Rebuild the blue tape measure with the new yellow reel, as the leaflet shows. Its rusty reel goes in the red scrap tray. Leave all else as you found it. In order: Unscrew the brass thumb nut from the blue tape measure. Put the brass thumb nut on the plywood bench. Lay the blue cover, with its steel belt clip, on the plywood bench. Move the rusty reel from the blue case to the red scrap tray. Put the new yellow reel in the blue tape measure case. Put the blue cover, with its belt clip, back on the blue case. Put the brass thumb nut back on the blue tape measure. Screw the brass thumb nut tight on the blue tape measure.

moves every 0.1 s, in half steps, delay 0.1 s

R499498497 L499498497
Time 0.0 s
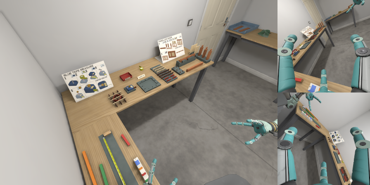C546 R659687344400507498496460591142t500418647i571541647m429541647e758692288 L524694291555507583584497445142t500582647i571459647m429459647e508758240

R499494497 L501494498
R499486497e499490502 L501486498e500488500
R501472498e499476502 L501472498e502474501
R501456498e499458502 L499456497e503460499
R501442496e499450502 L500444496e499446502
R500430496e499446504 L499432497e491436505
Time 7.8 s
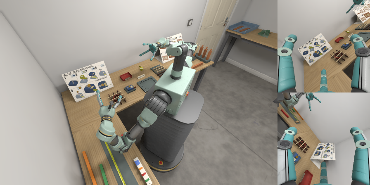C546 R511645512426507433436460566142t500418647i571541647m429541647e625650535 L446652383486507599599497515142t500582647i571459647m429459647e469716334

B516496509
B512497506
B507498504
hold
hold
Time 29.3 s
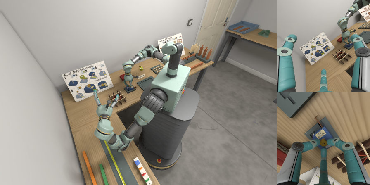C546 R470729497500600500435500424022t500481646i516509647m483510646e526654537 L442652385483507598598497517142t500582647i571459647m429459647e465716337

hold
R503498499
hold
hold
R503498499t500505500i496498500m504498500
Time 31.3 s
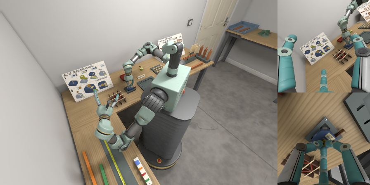C546 R470729497500600500581500442007t500489645i510507646m490506645e524645535 L442652385483507598598497517142t500582647i571459647m429459647e466716338

R503502499500350500500t500502499i495496497m504498498
R503502499500350500500
R503502499500350500500
R503502499500350500500t500501499
R503502499500352500500
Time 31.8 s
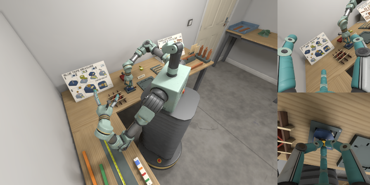C546 R470729497500600500592500540007t500489645i510507646m489506645e522639533 L442652385483507598598497517142t500582647i571459647m429459647e466716338

R503502499500352500500
R503502499498350499500t500504499i493495496m506497497
R503502499498350499500t500505498i492494495m508496496
R504502498500350500500t500506498i491494495
R504502498500350500500t500505498i492494495
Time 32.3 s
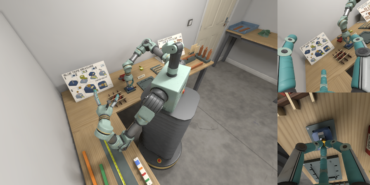C546 R470729497500600500513500599007t500489645i510507645m489506645e520635532 L442652385483507598598497517142t500582647i571459647m429459647e466716337

R504502498500350500500t500504498i493495496m507497496
R506502499500350500500t500503498i494495496m506497497
R506502499500350500500t500502499i495496497m504498498
R506500499500350500500t500501499i496496497
R506498499500352500500
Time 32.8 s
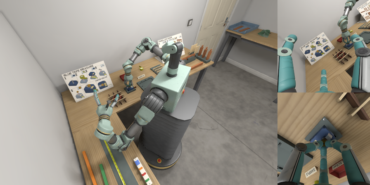C546 R470729497499600501421499562007t500489645i510507646m489506645e519632530 L442652385483507598598497517142t500582647i571459647m429459647e466716337

R504498501500358500500t500502499i495496497
R504496501501398498500t500503499i494495497m506497497
R504496501501442498500t500505498i492494495m508496496
hold
R504498501500492500500t500504498i493495495m507497496
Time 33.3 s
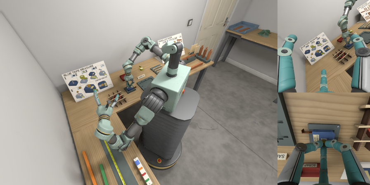C546 R470729497500600501400500492007t500489645i510507646m489506645e519630529 L442652385483507598598497517142t500582647i571459647m429459647e466716337

Rt500503499i494495497m506497497
Rt500502499i495496497m505498498
Rm504498498
R504496501500510500500t500501499i497497497m503499498
R504494501500526500500t500497500i501499499m500501499
R503492499500554500500t500493502i505501501m496503501e499498497
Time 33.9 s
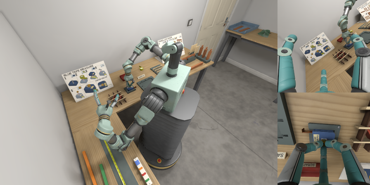C546 R470729497500600501400500491007t500489645i510507646m489506645e519629529 L442652385483507598598497517142t500582647i571459647m429459647e466716337

R503492499500590500500t500492502i506503502m494503502e500504500
R503494499500618500500i506503502e500504500
R502494501499636502500i503502501
R502496501499642502500
R502498501500644500500
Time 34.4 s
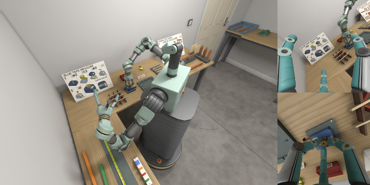C546 R470728497500600501413500549021t500481647i516509647m484509647e519630529 L442652385483507598598497517142t500582647i571459647m429459647e465716337

R503498499500644500500
R504498501500644500500
R503498499500644500500
R504498501500644500500
R503498499500644500500
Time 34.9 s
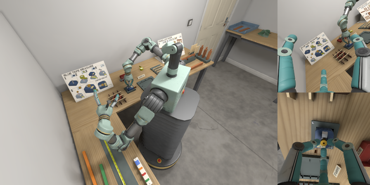C546 R470728497501600500494500600021t500481647i516509647m484509647e520633531 L442652385483507598598497517142t500582647i571459647m429459647e465716337

R503498502500644500500
R502498501502644501500
R503498502502646501500
R503498499500646500500e502516504
R504498501500644500500
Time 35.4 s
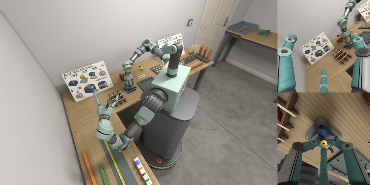C546 R470728497501600500581500559021t500481647i516509647m484509647e521637533 L442652385483507598598497517142t500582647i571459647m429459647e465716337

R503496499500644500500
R503498499500644500500
R503498499500644500500
R503498499500644500500
R502498501500644500500
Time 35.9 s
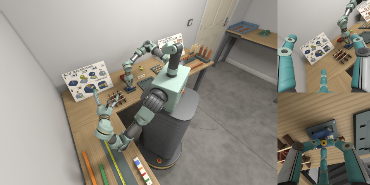C546 R470728497500600499593499463021t500481647i516509647m484509647e523640534 L442652385483507598598497517142t500582647i571459647m429459647e465716337

R504498501500646500500
R502498501500646500500
R504500501500644500500
R502500501500644500500
R504500501500644500500
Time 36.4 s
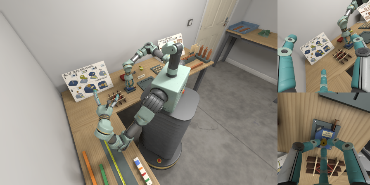C546 R470728497500600499518499402021t500481647i516509647m484509647e525646536 L442652385483507598598497517142t500582647i571459647m429459647e465716337

R503500499500644500500
R503500499500644500500
R503500499500620500500e503526499
R502500501500578500500 Le502500501
R503498502500538500500
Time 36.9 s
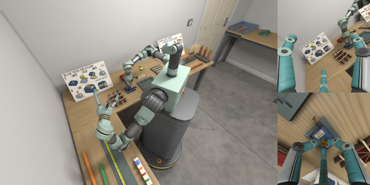C546 R470729496500600500429500430021t500481647i516509647m484509647e526653537 L442653385483507598598497517142t500582647i571459647m429459647e465716337

hold
hold
R503496499
hold
R503498499t500504500i496498500m504498500
R503500499t500503499i496497498m504498498
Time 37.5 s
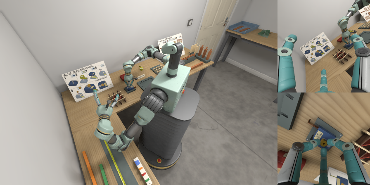C546 R470729497500600500418500443021t500481647i516509647m484509647e527654537 L442652385483507598598497517142t500582647i571459647m429459647e465716337

Rt500508497i490494495m510494495
R503502499t500501500i498498499m502499499
R502502501500492500500t500506498i493496497m507496497
R504502501500454500500t500509496i487493493m513493493
R504502501500410500500t500510495i487493492m514493492
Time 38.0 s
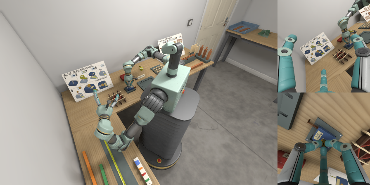C546 R470729496500600500420500441008t500488645i510506645m489506645e526655537 L442652385483507598598497517142t500582647i571459647m429459647e465716337

R503502502500374500500t500509495i486492491m515493491e489466495
R503502502500356500500
R503502502500350500500t500508496
R503502502500348500500i487493492m514493492
R502502501500348500500
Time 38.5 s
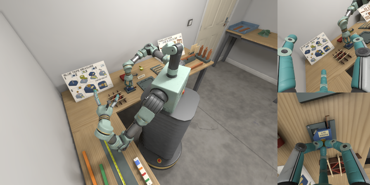C546 R470729496500600500504500400007t500489645i510506645m489505645e525647536 L442652385483507598598497517142t500582647i571459647m429459647e465716337

R502502501500348500500
R502502501500348500500
R502502501499348502500t500507496m513494492
R502502501499348502500
R502502501499348502500e489474491
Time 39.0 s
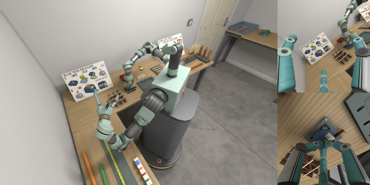C546 R470729497500600500583499444007t500489644i510506645m489505645e523643535 L442652385483507598598497517142t500582647i571459647m429459647e465716337

R503502499502348501500
R503502499500348500500t500508496i486492492m515493492
R503502499500348500500
R503502499500346500500
R501502498499346502500
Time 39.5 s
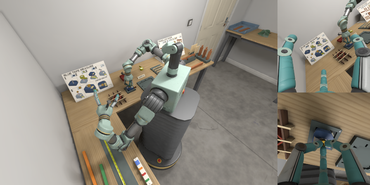C546 R470729497501600500590499543007t500489645i510505645m489505645e521638533 L442652385483507598598497517142t500582647i571459647m429459647e466716337

R502502497499346502500i487493492m514494492
R504502498500348500500t500507496i488494493m513494493
R504502498500348500500i489494493m512495493
R504502498498348499500t500506497i489494494
R504502498498348499500m511495494
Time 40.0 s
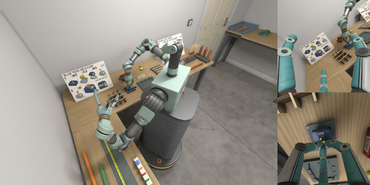C546 R470729497500600501507499600007t500489645i510505645m489505645e520634531 L442652385483507598598497517142t500582647i571459647m429459647e466716337

R504502498498348499500
R506500499500348500500
R506498499500348500500
R506498499500354500500
R506498499500394500500t500505497i490495494m511496494
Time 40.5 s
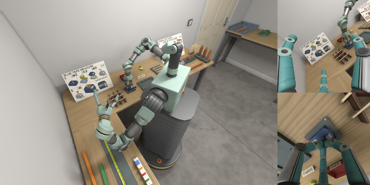C546 R470729497500600501412499547007t500489645i510505645m489504645e519630529 L442652385483507598598497517142t500582647i571459647m429459647e466716337

R506498499500440500500i491495494m510496494
Ri491495495m510496495
hold
Rt500506497i489494494m512495494
Ri489493493m512495493
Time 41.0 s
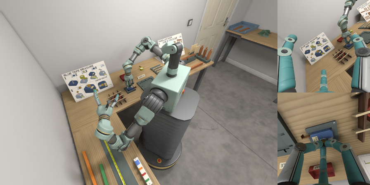C546 R470729497500600500403499523007t500489644i510506645m489505645e519630529 L442652385483507598598497517142t500582647i571459647m429459647e466716337

R504496501500510500500t500505497i491494494m511496494
R504494501498526499500t500500499i497498497m505499497
R504494501498556499500t500494502i504502501m497503501e498502499
R504492501500592500500t500492502i506504501m495504501
R502494501500620500500i507504502m493504502
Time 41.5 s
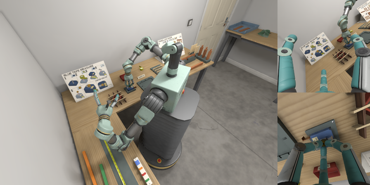C546 R470729497500600500408500539011t500486645i511506645m489506645e519630529 L442652385483507598598497517142t500582647i571459647m429459647e466716337

R503494499500636500500t500496501i504503501m496503501
R502496501500644500500i502501501
R502498501500646500500
R502498501500646500500
R503498499500646500500
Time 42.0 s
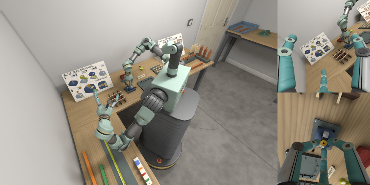C546 R470728497500600500478500598023t500481646i517510647m484510647e520632530 L442652385483507598598497517142t500582647i571459647m429459647e466716337

R503498499500646500500e501512503
R503498499500646500500
R504498501500646500500
R504498501500646500500
R504498501500646500500
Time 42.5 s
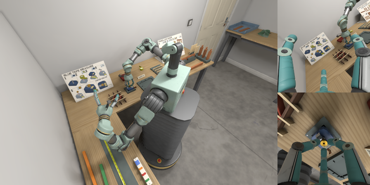C546 R470728497501600500571500570023t500481646i517510647m484510647e521634532 L442652385483507598598497517142t500582647i571459647m429459647e465716337

R502498501500646500500
R502498501500646500500
R503498499500646500500
R503498499500646500500
R504498501500646500500
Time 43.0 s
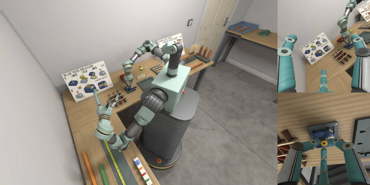C546 R470728497500600499597500476023t500481646i517510647m484510647e522639534 L442652385483507598598497517142t500582647i571459647m429459647e465716337

R502498501500646500500
R504498501500646500500
R504498501501646498500
R503498499500646500500e504526505
R502498501500646500500 Le499500502
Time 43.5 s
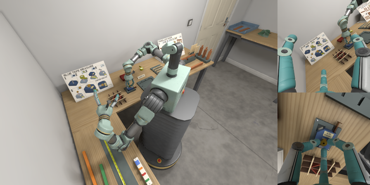C546 R470728497500600500531500405023t500481646i517510647m484510647e524644535 L442652385483507598598497517142t500582647i571459647m429459647e465716337

R502498501500646500500
R504502501500646500500e503530502
R503500499500646500500
R503498499500622500500
R503500499500580500500
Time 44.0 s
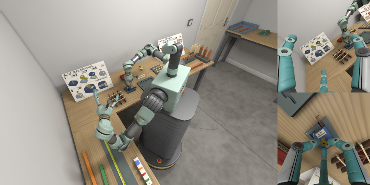C546 R470728497500600500436500423023t500481646i517510647m484510647e525650536 L442652385483507598598497517142t500582647i571459647m429459647e465716337

hold
R502498501
hold
hold
Rt500504500i496497499m503498500
R503500502t500505500i495497499m504497500
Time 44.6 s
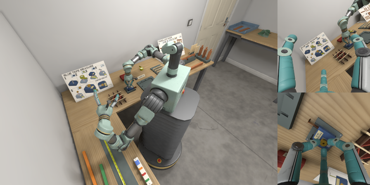C546 R470729497500600500419500442023t500481646i517510647m484510647e526652536 L442652385483507598598497517142t500582647i571459647m429459647e465716337

Ri496498500
R504502501500492500500t500503499i495497498m505497498
R503502499500454500500t500501500i499500500m501499500
R503502499500410500500t500503499i496497498m504498498
R502502501500376500500t500505498i494496497m507497497
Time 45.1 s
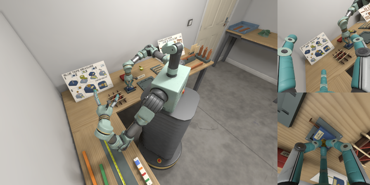C546 R470729497500600500427500432012t500486646i512508646m488506646e526652536 L442652385483507598598497517142t500582647i571459647m429459647e465716337

R504502501500360500500
R503502502500354500500t500505498i493495497m507497497
R503502502500354500500t500504498i493494496m507497496
R503502502500352500500i492494496m508497496e488468490
R503502502500352500500t500503499i494495497m507498497 Le500500500
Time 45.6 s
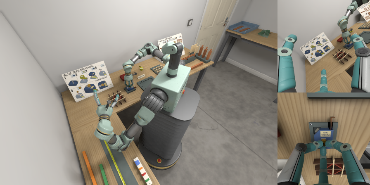C546 R470729496500600500523500403007t500489645i510508645m489504645e524645535 L442652385483507598598497517142t500582647i571459647m429459647e465716337

R503502502500352500500t500502499i495495497m506498497
R503502502500352500500i496496498m505499498
R503502502500352500500t500501499i497496498m504500498
R502502501500352500500t500501500i498497499m503500499
R502502501500352500500t500500501
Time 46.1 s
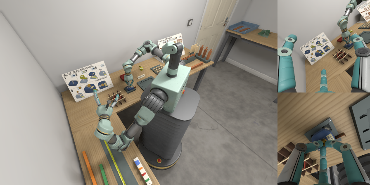C546 R470729497500600500591499460007t500489645i510508645m489504645e523640534 L442652385483507598598497517142t500582647i571459647m429459647e465716337

R502502501499352502500t500501500m504500499
R503502499499352502500
R503504499500352500500t500499500i499497499m502500499
R503504499500352500500t500498501i500497500m501501500
R503504499500352500500i501498500
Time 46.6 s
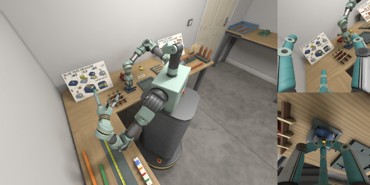C546 R470729497500600500582500557007t500490645i509508645m489505645e521636532 L442652385483507598598497517142t500582647i571459647m429459647e466716337

R503502499500352500500
R503502499500352500500t500498501m500502500
R503504499500352500500t500497501
R503504499500352500500t500498501
R504504498498352499500i500498500m501500500
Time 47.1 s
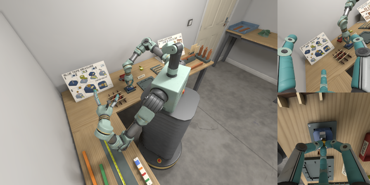C546 R470729497500600501495499600007t500489645i510507645m489505645e520633531 L442652385483507598598497517142t500582647i571459647m429459647e465716337

R504502498498352499500t500501500i498497499m504499499
R506500499498352499500i497496498m505498498
R506500499500360500500e498502499
R506500499500398500500i498497499m503499499
R506500499500442500500t500499500i498498499m502499499
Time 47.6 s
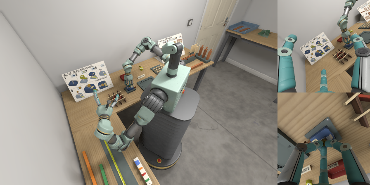C546 R470729497500600500413500550007t500489645i510507645m490506645e519631529 L442653385483507598598497517142t500582647i571459647m429459647e465716337

Ri499499500m501499500
Rt500499501i500499500m501500500
Rt500499501
R504500501
Rm500501500
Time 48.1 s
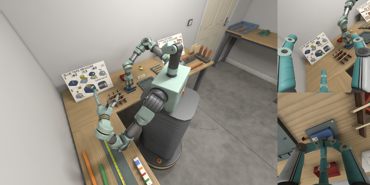C546 R470729497500600500406500535007t500489645i510506646m490506646e519631530 L442652385483507598598497517142t500582647i571459647m429459647e465716337

Rt500498500i501500500m499501500
Rt500494501i504502501m496502501
Rt500491501i507504501m493504501
Rt500491501i508504501m492504501
Rt500494501i508504501
Ri504502500
